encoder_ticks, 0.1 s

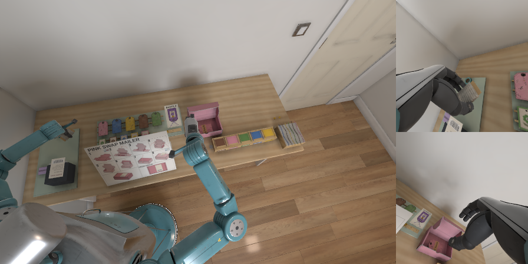R joints 74 46 -48 107 56 -72 30, 570 -196 415, 29 10 -95, 89 33 31, 55, tips 15 12 124, 21 82 125, 4 82 126. L joints 43 68 -45 109 37 -104 103, 429 479 210, 0 0 -100, -26 -97 0, 40, tips 15 -19 124, 21 -74 125, 4 -74 125. Torso joints 407. Base. Camera 246 -313 1151, 40 10 -91, 29 -96 2
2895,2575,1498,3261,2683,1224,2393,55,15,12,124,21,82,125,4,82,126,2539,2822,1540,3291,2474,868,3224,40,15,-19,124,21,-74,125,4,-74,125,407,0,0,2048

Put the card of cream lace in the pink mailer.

2894,2575,1499,3261,2683,1224,2393,56,15,11,125,21,82,125,4,83,126,2594,2767,1533,3331,2460,823,3158,25,16,-33,121,21,-64,124,4,-69,124,407,0,0,2048
